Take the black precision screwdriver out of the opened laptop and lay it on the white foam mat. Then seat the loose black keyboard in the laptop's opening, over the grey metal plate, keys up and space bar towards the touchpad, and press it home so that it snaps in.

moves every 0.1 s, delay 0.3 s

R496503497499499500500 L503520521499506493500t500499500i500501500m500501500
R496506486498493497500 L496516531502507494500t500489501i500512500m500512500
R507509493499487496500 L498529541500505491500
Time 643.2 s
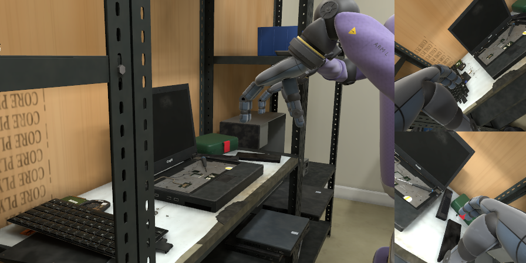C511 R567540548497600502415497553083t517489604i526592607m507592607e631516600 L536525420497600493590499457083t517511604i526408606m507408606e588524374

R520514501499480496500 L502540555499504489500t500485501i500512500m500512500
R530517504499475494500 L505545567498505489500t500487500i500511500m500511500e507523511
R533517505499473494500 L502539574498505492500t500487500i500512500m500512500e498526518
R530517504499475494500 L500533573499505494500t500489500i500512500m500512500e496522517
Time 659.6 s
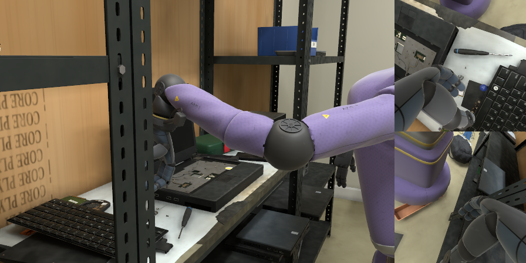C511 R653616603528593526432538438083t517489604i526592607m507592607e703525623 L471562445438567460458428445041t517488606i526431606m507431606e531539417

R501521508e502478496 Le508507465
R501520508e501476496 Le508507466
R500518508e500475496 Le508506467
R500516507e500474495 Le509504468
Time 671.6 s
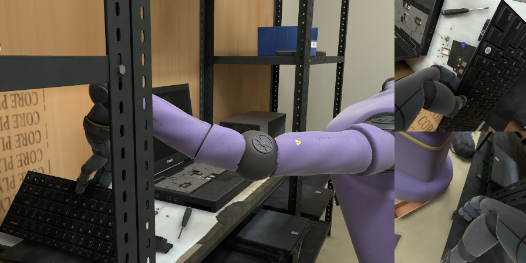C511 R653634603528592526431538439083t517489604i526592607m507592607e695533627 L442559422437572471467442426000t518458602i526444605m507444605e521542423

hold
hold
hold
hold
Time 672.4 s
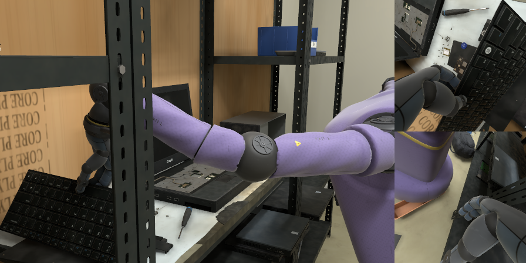C511 R653634603528592526431538439083t517489604i526592607m507592607e695533627 L443557423438573473465443425000t518458602i526444605m507444605e521541423

L536481513501516497500e523502452
L537491511499517499500e527504447
L537497510498518500500e532504446
L535498511499518500500e533499450
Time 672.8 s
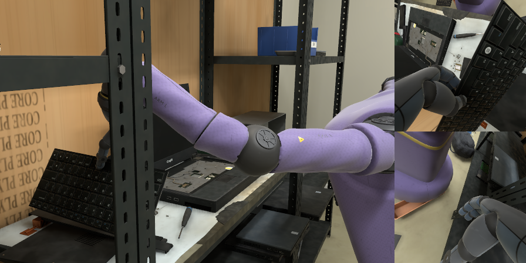C511 R653634603528592526431538439083t517489604i526592607m507592607e695533627 L456546428438578487449448432000t518458602i526444605m507444605e523539417

L532499512499518500500e531497456
R498501506500499499500 L528501514499518500500
L524502517499518500500
L520502518500518500500
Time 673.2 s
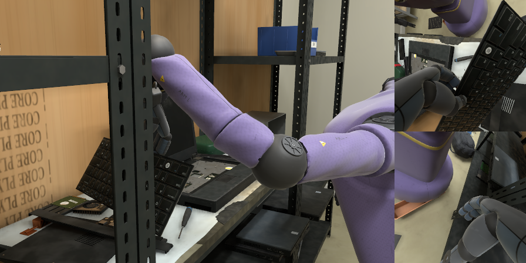C511 R653634603528592526431538439083t517489604i526592607m507592607e695533627 L473543432435576501434445449000t518458602i526444605m507444605e530540405

L515503519500518500500
L513503520500518500500
L512503522500518500500
L512502522500517500500t501482491i500518492m500509497
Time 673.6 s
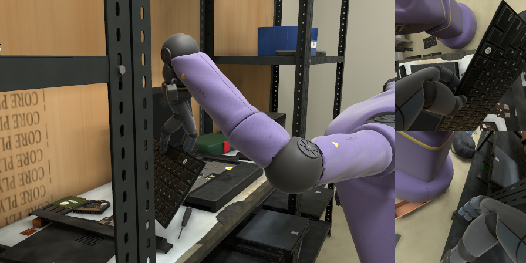C511 R653634603528592526431538438083t517489604i526592607m507592607e695534627 L484543440436575518424443469000t518458602i526444605m507444605e532541402

L513501523500517501500
L513500523500517501500
L512500526500518501500
L511501529500518501500e513493483
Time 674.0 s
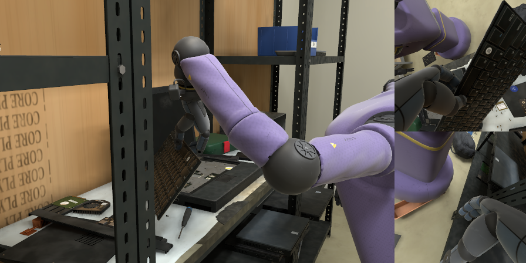C511 R653633603528592526431538438083t517489604i526592607m507592607e695534627 L492544450442575533419442490000t518458603i526444605m507444605e531542403

L509502533500518501500e511491485
L507503538501517501500e506490492
L504504545501517501500e503489496
L502504549501517501500e500487501
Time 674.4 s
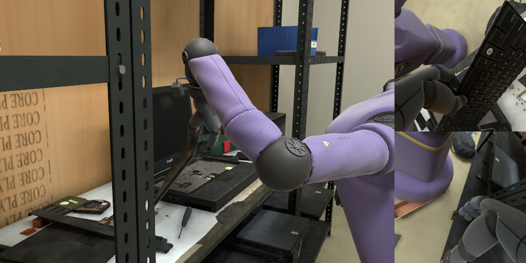C511 R653634603528592526431538438083t517489604i526592607m507592607e694534627 L498544462452574547421440512000t518458603i526444606m507444606e528542408

L501504551501516501500e497490507
L500506552501515501500e498490506
L498508551501512501500e498488507
L498508548501508501500e498490508
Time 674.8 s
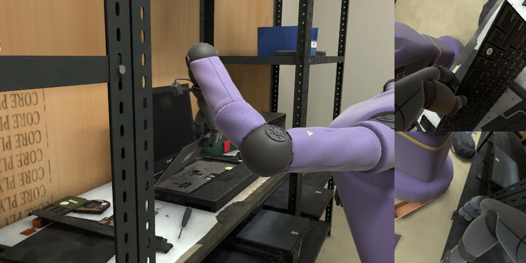C511 R653633603528592526431538438083t517489604i526592607m507592607e694534627 L502546483464573559427439531000t518458603i526444606m507444606e522540421

L497506539501505500500e500494501
L497505528501503500500e502494493
L497502516501502500500
hold
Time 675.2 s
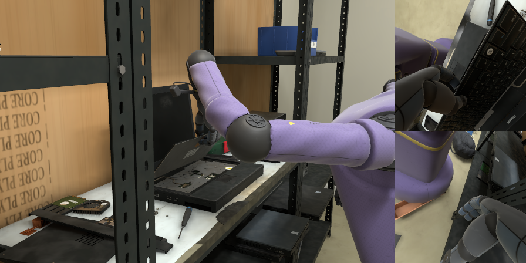C511 R653634603528592526431538438083t517489604i526592607m507592607e694534627 L503550502472572563433438541000t518458603i526444606m507444606e518539435

hold
hold
L498501501503498501500
L499502500505497502500
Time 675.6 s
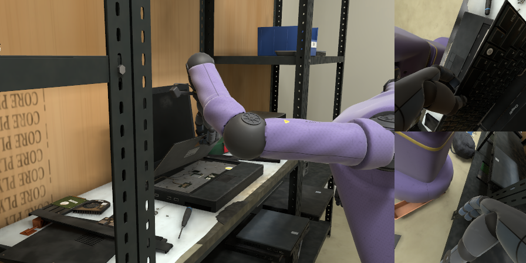C511 R653633603528592526431538438083t517489604i526592607m507592607e694534627 L503551505473572564433438541000t518458603i526444606m507444606e518539438

L500505500504498503500
L501508501503499503500
L502509500504499505500
L504509499505500507500
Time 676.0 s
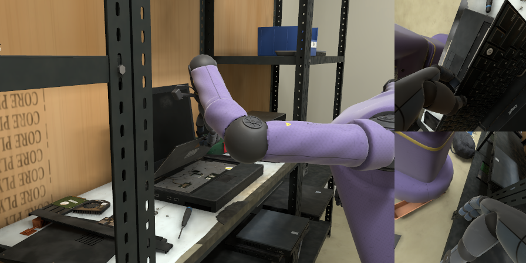C511 R653633603528592526431538438083t517489604i526592607m507592607e694534627 L503552505469568566434434537000t518458603i526444606m507444606e518540434

L504509498504500507500
L503508499504500507500
L502506500503501505500
L501503501502501503500
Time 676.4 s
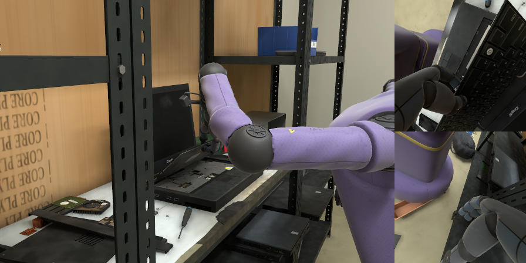C511 R653634603528592526431538438083t517489604i526592607m507592607e694534627 L506556503462561569441426532000t518458603i526444606m507444606e519544428

L499501502502500501500
L498500502
hold
hold
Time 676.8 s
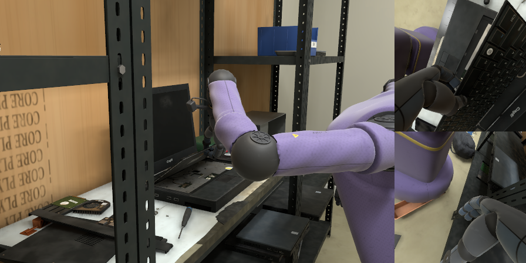C511 R653634603528592526431538438083t517489604i526592607m507592607e694534627 L507558503459557571445422530000t518458603i526444606m507444606e520545424

L497500502500500500500t500491495i500510496m500504498
L496501502t501500500i500500499m500500499
Lt500502500i500498500m500498500
L498501502t500504500i500496500m500496500
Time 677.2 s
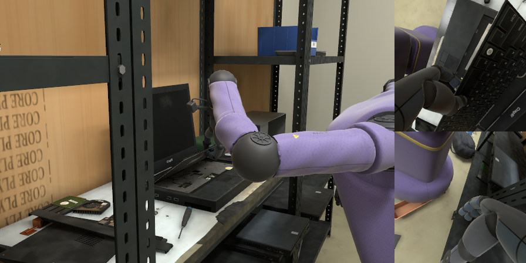C511 R653634603528592526431538438083t517489604i526592607m507592607e694534627 L507558503459556571445422530000t518458603i526444606m507444606e521545424

L501504500500502502500t499519501i500490500m500490500
L504506498500503504500t499524501i500488500m500488500
L504503498498501502500t499520501i500488500
L503499500495498500500t500510501i500495501m500495501
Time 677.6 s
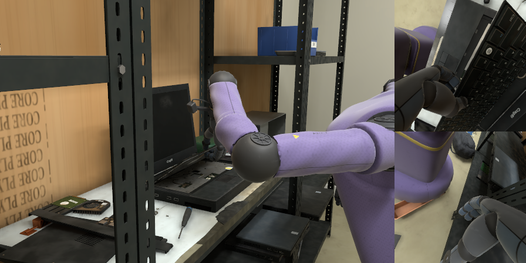C511 R653634603528592526431538438083t517489604i526592607m507592607e694534627 L508559502459556572447421531010t518464604i526439606m507439606e521546423

L504498502493496499500t500503501i500500501
L505500501493495499500
L505504501492495499500
L505509501491495500500m500501500
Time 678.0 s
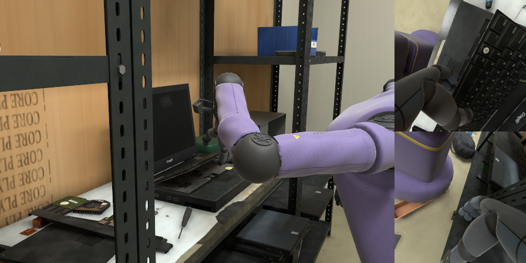C511 R653634603528592526431538438083t517489604i526592607m507592607e694534627 L510560501456560567448422535039t517483605i526428607m507428607e520545424

L505513501491494500500
L504515502491493500500m500501500
L502516503492494499500i500502500m500502500e504491486
L501514503494495498500m500505500e505490484
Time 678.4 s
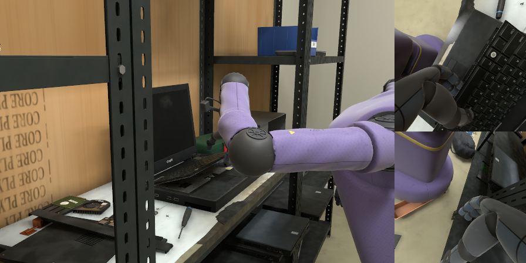C511 R653634603528592526431538438083t517489604i526592607m507592607e694534627 L513564500451568555445427541038t517483606i526429607m507429607e519544429

L501508503495498497500m500507500
L501504503494500496500i500501499
L500502502495500495500
L501502502496500495500i500498499e504486480
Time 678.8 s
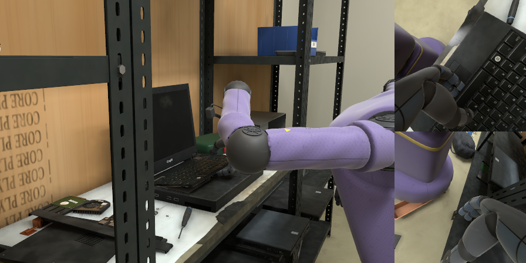C511 R653633603528592526431538438083t517489604i526592607m507592607e695534627 L515570499449574544441433545035t517483606i526432607m507432607e518544433

L502501501496500495500e505482479
L502500501497500495500i500498500m500503500
R499502508 L502500501498500496500i500501500m500503500
L501501502i500503500
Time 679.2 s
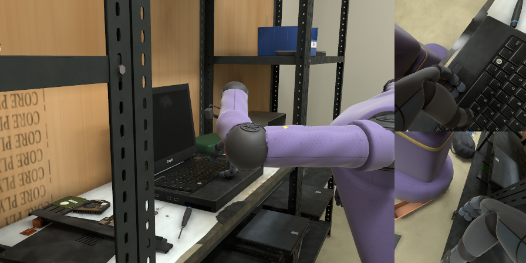C511 R653634603528592526431538438083t517489604i526592607m507592607e694534627 L517571499454580538437440550034t517483606i526434606m507434607e518542435

hold
L498500502500500499500
L498500503
hold
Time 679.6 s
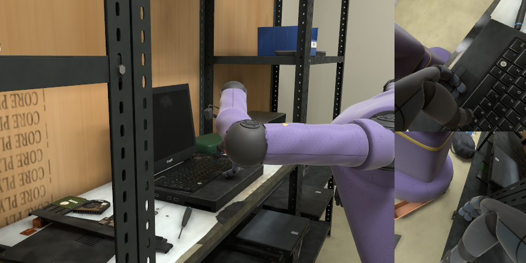C511 R653634603528592526431538438083t517489604i526592607m507592607e695534627 L518571498456582536435443551031t517483606i526436607m507436607e518542436

L497500503
L494502501
L491503500
L491502501
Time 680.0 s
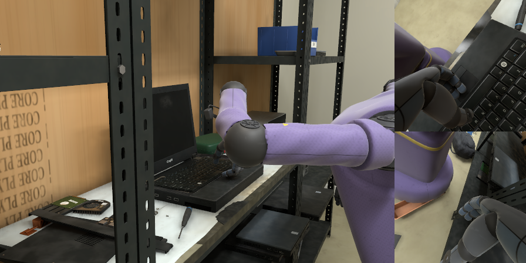C511 R653634603528592526431538438083t517489604i526592607m507592607e695534627 L518571498457583536435444551031t517483606i526437606m507437606e518542436

L492501504e506488475
L493501505
L494501506
hold
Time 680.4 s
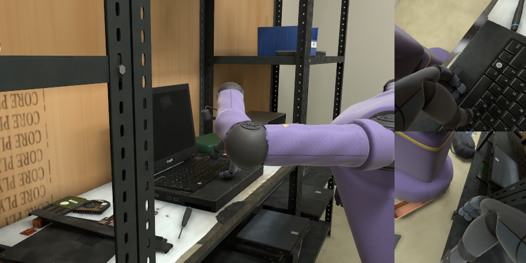C511 R653634603528592526431538438083t517489604i526592607m507592607e695534627 L515572497457583536435444551030t517483606i526437606m507437606e518542435

hold
hold
L496501504
L496500504
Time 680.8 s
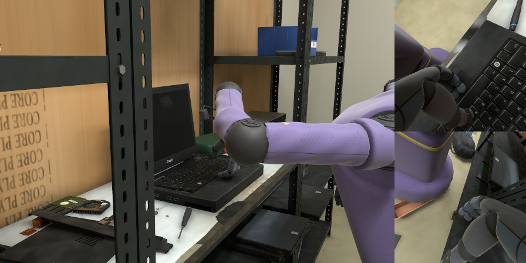C511 R653634603528592526431538438083t517489604i526592607m507592607e695534627 L515572498457583535435444551032t517483606i526436606m507436606e518542436

L495500505
L495500505i500502500m500502500
hold
Li500503500m500503500
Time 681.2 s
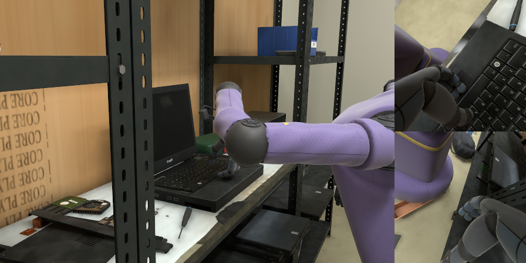C511 R653633603528592526431538438083t517489604i526592607m507592607e694534627 L515572498457583535435444551032t517483606i526435607m507435607e518542436

Li500504500m500504500
hold
Li500505500
L497500503m500505500
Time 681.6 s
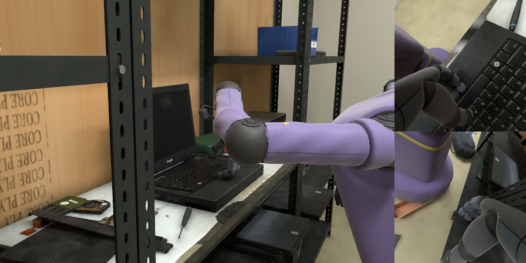C511 R653633603528592526431538438083t517489604i526592607m507592607e694534627 L515571498457583535434444551033t517483606i526435607m507435607e518542436

L499500503i500505499m500505499
hold
L496499504i500504499m500501499
L495499505i500501500m500498500
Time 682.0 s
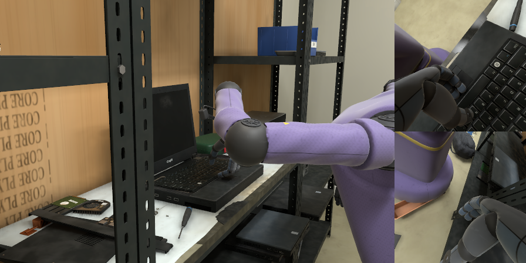C511 R653634603528592526431538438083t517489604i526592607m507592607e694534627 L515572497457583535435444551031t517483606i526436607m507436607e518542436

L495500505e506484475
L496500504i500499500e507481473
L497500503i500498500e507484473
L497500503
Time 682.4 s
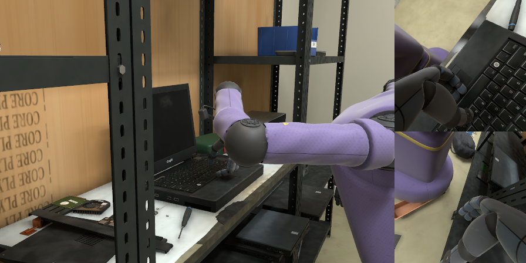C511 R653634603528592526431538438083t517489604i526592607m507592607e694534627 L514571498456583536435444551029t517483606i526439606m507439606e518541436

hold
hold
hold
hold
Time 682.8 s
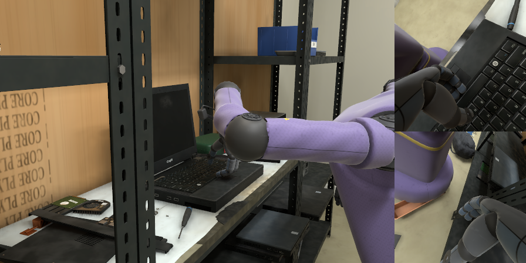C511 R653634603528592526431538438083t517489604i526592607m507592607e694534627 L514572498457583536435444551031t517483606i526437607m507437607e518539436

hold
L497500504
L497500505
L497501505
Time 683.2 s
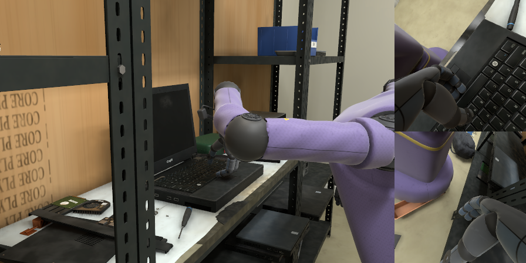C511 R653634603528592526431538438083t517489604i526592607m507592607e694534627 L514571498457583536435444551031t517483606i526437607m507437607e518539436

hold
hold
L491493508
L484488513500500499500
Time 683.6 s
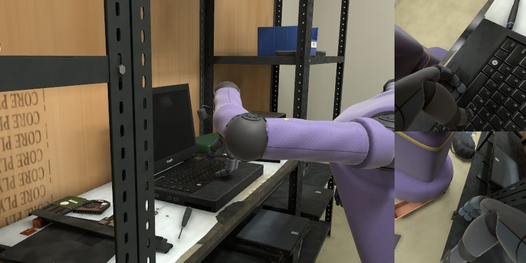C511 R653634603528592526431538438083t517489604i526592607m507592607e694534627 L514572499457583536435444551031t517483606i526436607m507436607e518539436

L477491517
L472498518499500499500e503483491
L475506515e504481486
L483511511
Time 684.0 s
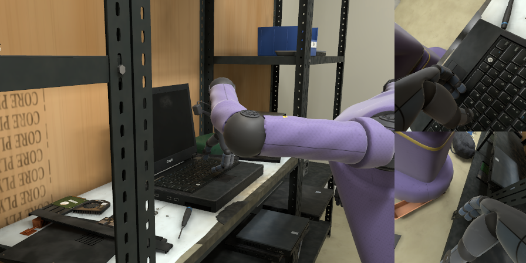C511 R653634603528592526431538438083t517489604i526592607m507592607e694534627 L509568502457583536435444551031t517483606i526436607m507436607e517538441

L490511507
L495510505
L497507503
L497508503
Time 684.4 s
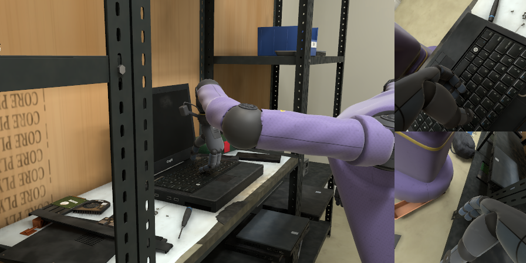C511 R653634603528592526431538438083t517489604i526592607m507592607e694534627 L502572506458584535434445552031t517483606i526437606m507437606e517536446

Li500497501m500497501
L496507504
Li500495502m500495502
Li500494502m500494502
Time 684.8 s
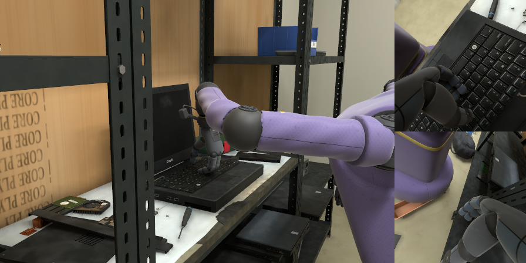C511 R653634603528592526431538438083t517489604i526592607m507592607e694534627 L502573506457583535434445552027t517483606i526440605m507440605e517537445

L496504504t500505500i500488502m500488502
L499495502t500517500i500473501m500477502
L503483498t500519500i500466499m500468499
L510472489501500500500i500467497m500468498
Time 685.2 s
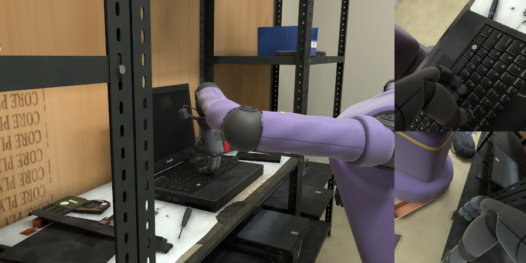C511 R653634603528592526431538438083t517489604i526592607m507592607e694534628 L502573506458583535434445552028t517483606i526440605m507440605e517537445

L515467481501500501500i500477495m500479495e511474450
L519468474502500502500i500501500m500501500e517468440
L521473470502500502500i500511502m500511502e521472436
L522474468502500502500t500501500i500513503m500513503
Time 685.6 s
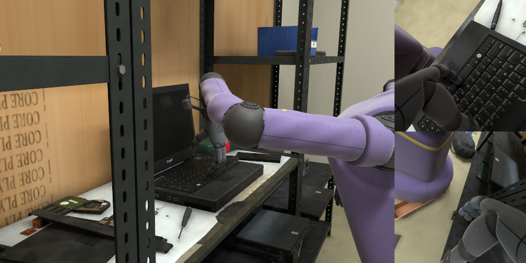C511 R653633603528592526431538438083t517489604i526592607m507592607e694534627 L506562501457583536435444551081t517501606i526405604m507405604e518532440

L521476468502500502500
L520476469
L519477471501500501500
L515482478501500501500i500501500m500501500
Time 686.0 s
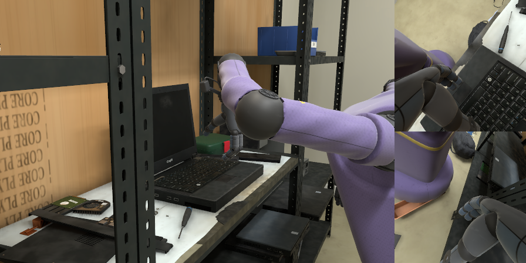C511 R653634603528592526431538438083t517489604i526592607m507592607e694534627 L516550486453579539438439549072t517503606i526415606m507415606e523526424

L510488486501500501500
L504493494501500500500
hold
hold
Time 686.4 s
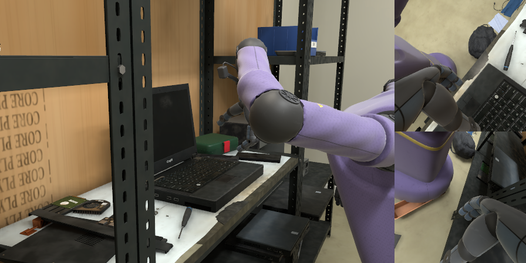C511 R653634603528592526431538438083t517489604i526592607m507592607e694534627 L523543475451577540440437548071t517503606i526416607m507416607e527524415

hold
hold
hold
L497498502
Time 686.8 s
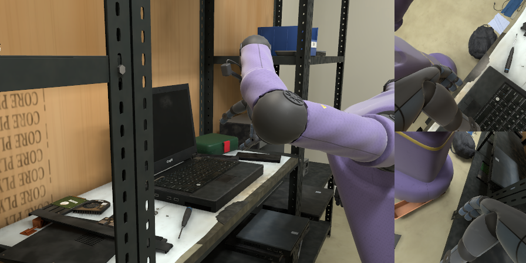C511 R653634603528592526431538438083t517489604i526592607m507592607e694534627 L524542474451577540439437548071t517503606i526417607m507417607e527524414

hold
hold
hold
hold
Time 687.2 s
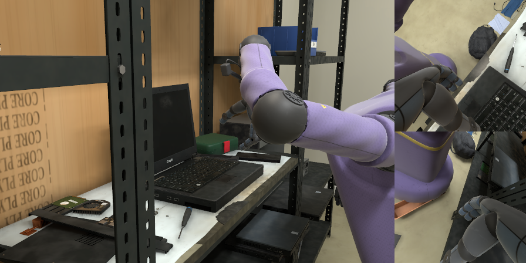C511 R653634603528592526431538438083t517489604i526592607m507592607e694534627 L524542474451577540439437548071t517503606i526417607m507417607e527524414

hold
hold
hold
hold
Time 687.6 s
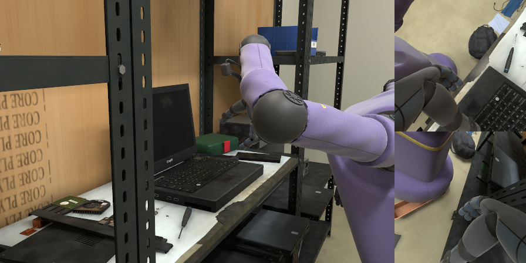C511 R653634603528592526431538438083t517489604i526592607m507592607e694534627 L524542474451577540439437548071t517503606i526417607m507417607e527524414

hold
hold
hold
hold
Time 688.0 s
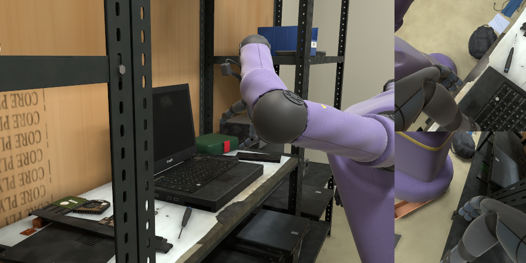C511 R653634603528592526431538438083t517489604i526592607m507592607e694534627 L524542474451577540439437548071t517503606i526417607m507417607e527524414

hold
hold
hold
hold
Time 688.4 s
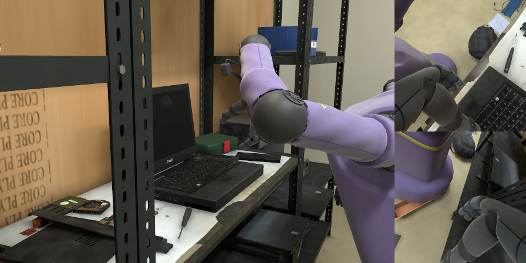C511 R653634603528592526431538438083t517489604i526592607m507592607e694534627 L524542474451577540439437548071t517503606i526417607m507417607e527524414

hold
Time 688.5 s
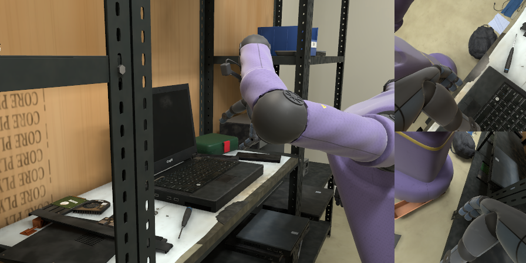C511 R653634603528592526431538438083t517489604i526592607m507592607e694534627 L524542474451577540439437548071t517503606i526417607m507417607e527524414

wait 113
R500502507 L498499504
hold
hold
hold
hold
hold
hold
hold
hold
L498499502
hold
hold
L498499502
done
